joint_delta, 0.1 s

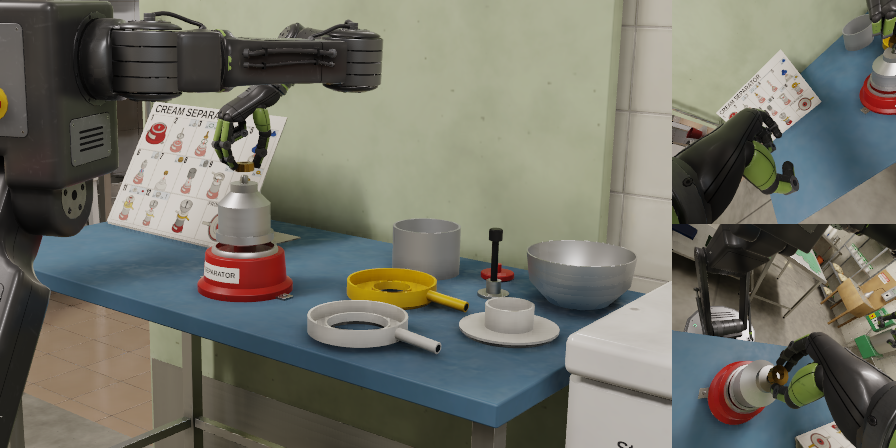R joints 88 45 -87 83 125 -90 -89, 450 -193 231, 0 0 -100, -60 80 0, 27, tips 16 25 124, 24 67 125, 6 66 125, -10 43 56, -22 42 51. L joints 114 50 -105 111 86 -57 36, 494 143 315, -1 0 -100, -87 49 1, 25, tips 16 -19 106, 17 -74 107, 7 -43 74, -10 -40 66, -21 -40 59. Torso joints 432. Base. Camera -1216 -840 524, 94 27 -22, 28 -96 1

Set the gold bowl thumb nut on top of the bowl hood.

R496498500498497504498485t501511498i500493499m500496499r500499501l500500500 L500500500500500500500501m500500500r500500500l500500500 B500500500
